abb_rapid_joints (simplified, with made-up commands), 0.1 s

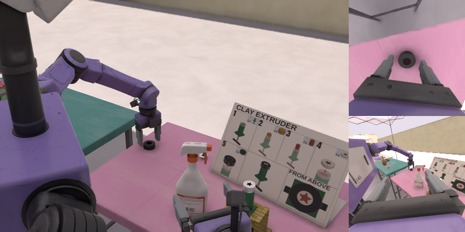R joints 142 123 43 138 127 72 -91, 335 -192 366, 14 99 -7, 99 -13 8, 94. L joints 104 66 38 67 95 66 72, 487 572 36, 0 1 -100, 99 15 0, 69. Torso joints 737. Base. Camera 44 -737 875, 34 81 -47, 92 -39 0
T_ROB_R: MoveAbsJ [141.9,122.6,42.5,138.1,127.1,72.2,-91.3], v10, fine, tool0;
T_ROB_R: g_MoveTo 94.0;
T_ROB_L: MoveAbsJ [103.7,65.6,37.5,67.2,95.4,66.2,72.5], v10, fine, tool0;
T_ROB_L: g_MoveTo 69.1;
Set_torso [737.5];
Set_base [0.0,0.0,0.0];

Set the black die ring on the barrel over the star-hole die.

T_ROB_L: MoveAbsJ [100.3,64.4,38.5,65.4,97.6,64.0,72.3], v150, fine, tool0;
Set_base [-0.1,0.0,0.0];
